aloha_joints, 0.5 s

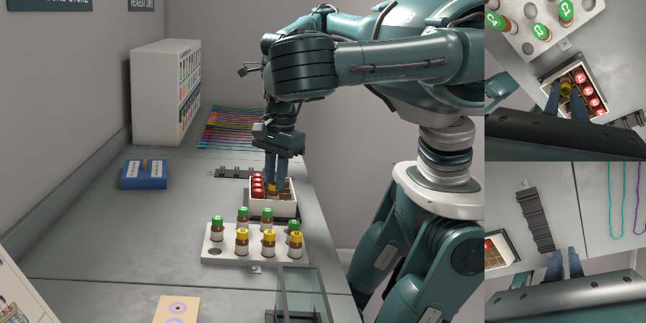R joints 107 68 -117 129 -92 78 -120, 344 -266 138, -1 0 -100, -1 -100 0, 13. L joints 86 24 -105 116 -101 77 -42, 341 48 78, 0 0 -100, 71 -71 0, 20. Torso joints 468. Base. Camera 414 942 426, 0 -95 -32, -100 -2 5
[1.501, 0.427, -1.832, 2.026, -1.758, 1.342, -0.728, 0.18, 1.859, 1.179, -2.035, 2.246, -1.604, 1.357, -2.090, 0.12, 0.468, 0.000, 0.000, 0.000]

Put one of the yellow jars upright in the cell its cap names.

[1.469, 0.421, -1.856, 2.010, -1.799, 1.318, -0.725, 0.00, 1.859, 1.179, -2.035, 2.246, -1.604, 1.357, -2.091, 0.12, 0.468, 0.000, 0.000, 0.000]
